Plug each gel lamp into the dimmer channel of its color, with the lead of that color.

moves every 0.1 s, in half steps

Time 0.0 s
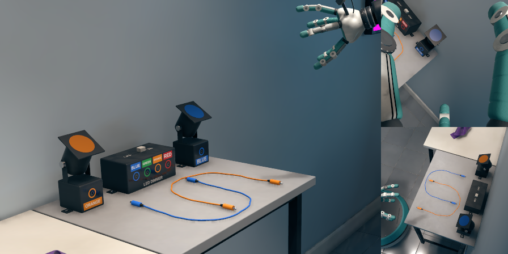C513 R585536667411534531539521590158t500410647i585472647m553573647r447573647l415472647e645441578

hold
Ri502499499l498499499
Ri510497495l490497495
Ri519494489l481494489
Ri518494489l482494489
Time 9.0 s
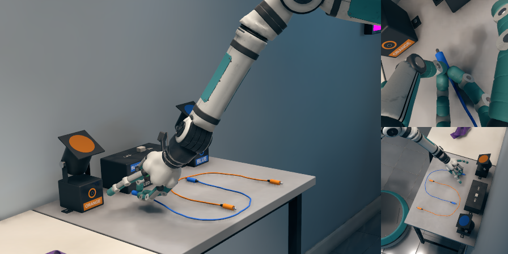C513 R463626606444569545554572457005t500492643i589471645m509507644r491507644l411471645e561501576

hold
R503496500
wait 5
R515490511501502502500
R529482525503504503500
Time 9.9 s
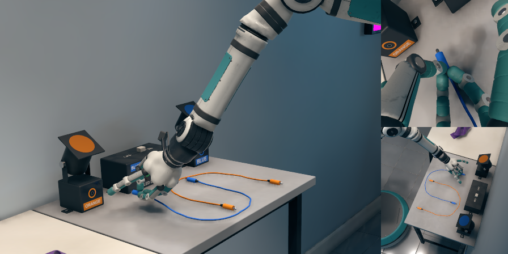C513 R464625607444569546554572457005t500492643i589471645m509507644r491507644l411471645e561500576

R548476540504506505500
R560478551504506505500
R550486557502506506500
R528498560502506506500
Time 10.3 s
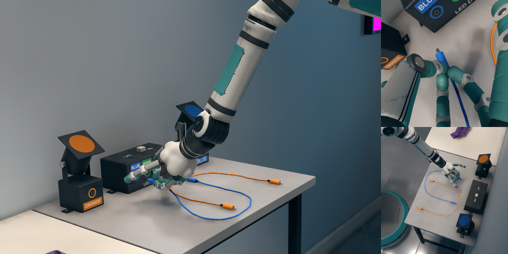C513 R475621617443566549549575457005t500492643i589471645m509507644r491507644l411471645e564493581

R495510555
R470512545
R467508532
R476504524
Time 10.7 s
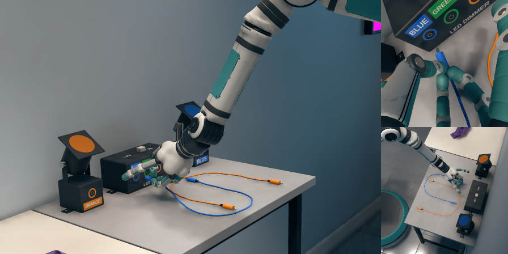C513 R470624627443565551548576457005t500492643i589471645m509507644r491507644l411471645e563498586

R489500512
R498498504
hold
hold
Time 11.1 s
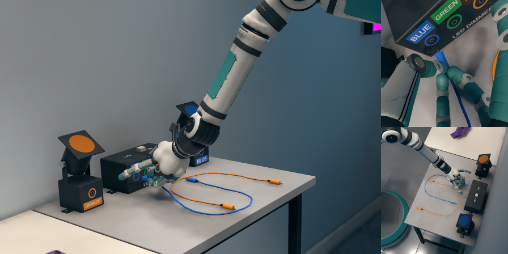C513 R468624628443565551548576457005t500492643i589471645m509507644r491507644l411471645e562500587

hold
hold
R503498500
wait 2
R497496505
R489496509
R486496512
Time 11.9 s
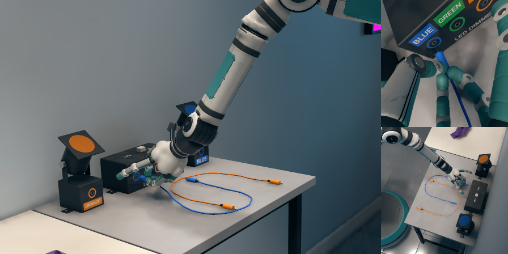C513 R467624629443565551548576457005t500492643i589471645m509507644r491507644l411471645e562501587

R489498512
R494498508
hold
hold
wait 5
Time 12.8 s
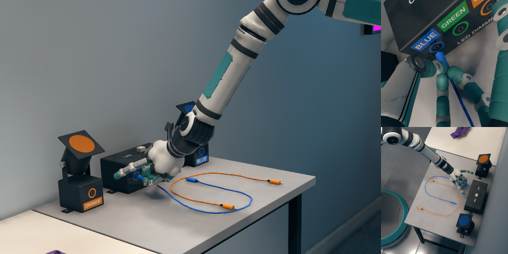C513 R465624631443565551548576457005t500492643i589471645m509507644r491507644l411471645e562502588

R501500502
R500502503
R498502504
R497498505
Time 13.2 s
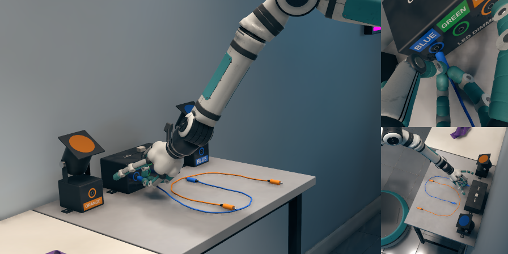C513 R464625631443565551548576457005t500492643i589471645m509507644r491507644l411471645e561503588

R498494507
R500490506i501500500m496499499r504499499
R499488508t500498501i504499498m497501500r503501500l496499498
R498488510i507498497m497500500l493498497
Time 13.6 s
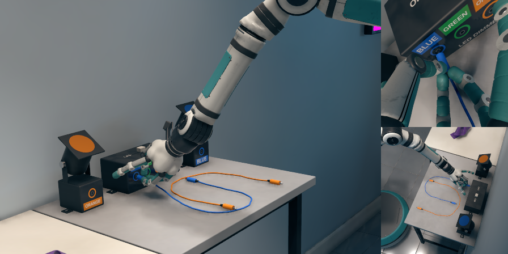C513 R464624632443565551548576457007t500491643i590471644m509509645r491509645l410470645e562503588

R496490511i507498496l492498496
R496492511t500499501i506498497l494498496
R495492510i504499497l496499497
Ri503499498l497499498
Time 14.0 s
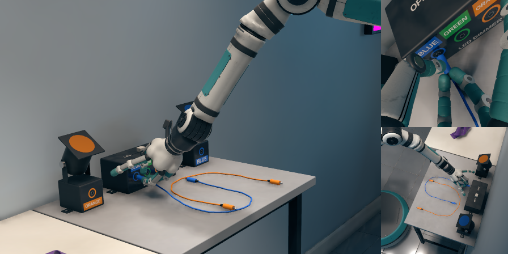C513 R464623633444565551548576456011t500490644i597468641m509512647r491513647l402468640e562502589

Ri502499499
R495494507
Ri501500500
hold
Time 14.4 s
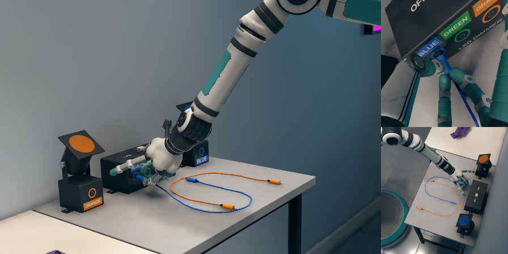C513 R464623633444565550549576456012t500490644i599468640m509512647r491513647l401468640e562502589

hold
hold
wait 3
R494492508i501500499l499500499
R492490509i502499499l498499499
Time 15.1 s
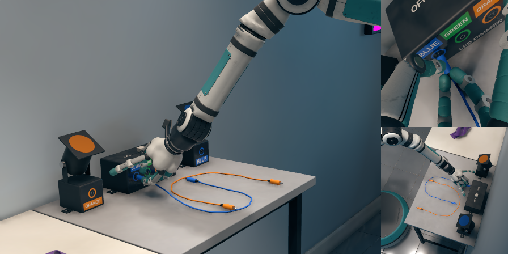C513 R464623633444566550549576456012t500490644i600468639m509513647r491514647l401468639e562502589

Ri502499498
R491492508i502499499m496495497r503494497l498499499
R489492509l499500499
R489490512i501500499
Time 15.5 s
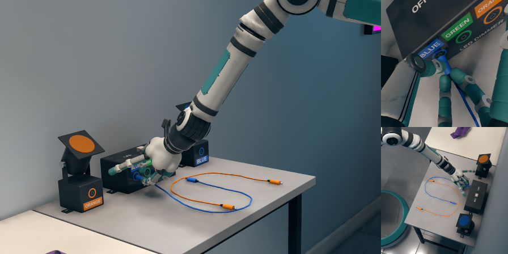C513 R463623633444566550549575456014t500490644i602467638m509514647r491515647l398467638e562502589

R488490513
R486490515
hold
hold
hold
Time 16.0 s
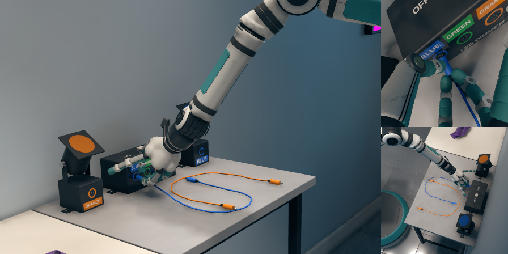C513 R463622633444566550549575456016t500490644i602467638m510516648r491517648l398467638e562503590

hold
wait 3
R498500504i501499500l499500499
R507506499t500496501i504498497m499495497r501494497l496498497
R507504499t500492502i508497494m501500499r498499499l492497494
